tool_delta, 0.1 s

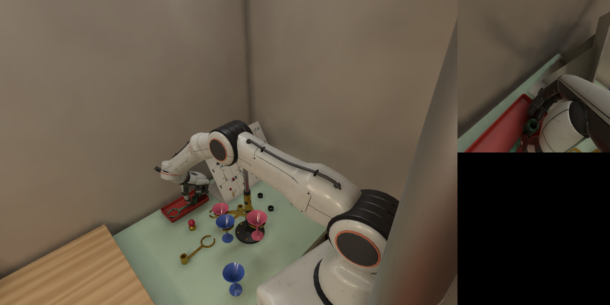R -245 754 949, -13 99 7, 57 2 82, 40, tips 21 36 176, 34 96 178, 9 97 178, -14 58 89, -30 57 80. Base. Camera 790, -4 48 88, 100 9 0

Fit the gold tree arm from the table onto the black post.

R502500482500500500501t500500500i500500500m500500500r500500503l500500502 B500500500
